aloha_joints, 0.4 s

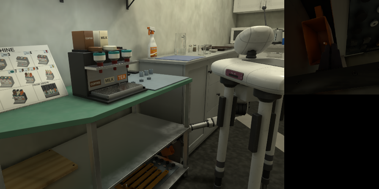R joints 29 58 -112 103 29 -55 49, 669 311 186, 38 38 -84, -69 72 2, 2. Torso joints 186. Base. Camera -873 785 1103, 95 -16 -27, -17 -98 -3
[0.515, 1.013, -1.954, 1.793, 0.513, -0.952, 0.864, 0.02, 0.186, 0.000, 0.000, 0.000]

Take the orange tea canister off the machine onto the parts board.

[0.498, 1.001, -1.950, 1.774, 0.431, -0.915, 0.858, 0.00, 0.186, 0.000, 0.000, 0.000]
